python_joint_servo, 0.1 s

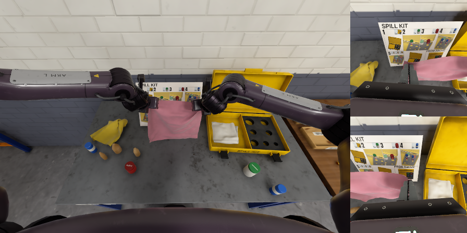R joints 76 43 -84 107 -62 -42 132, 590 -122 306, 64 6 -77, 12 -99 2, 2. L joints 105 38 -116 109 -51 -30 -32, 589 120 321, 63 -6 -77, -12 -99 -2, 2. Torso joints 943. Base. Head 0 52. Camera 137 0 797, 62 0 -79, 0 -100 0
right.servo_j([1.333, 0.754, -1.467, 1.859, -1.077, -0.737, 2.309])
right.gripper.move(0.002)
left.servo_j([1.835, 0.660, -2.032, 1.905, -0.891, -0.520, -0.560])
left.gripper.move(0.002)
torso.move(0.943)
base.move(0.000, 0.000, 0.000)
head.move(0.000, 0.899)

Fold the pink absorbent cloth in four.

right.servo_j([1.284, 0.795, -1.509, 1.970, -1.063, -0.806, 2.340])
right.gripper.move(0.000)
left.servo_j([1.801, 0.677, -2.059, 2.015, -0.908, -0.612, -0.512])
left.gripper.move(0.000)
torso.move(0.942)
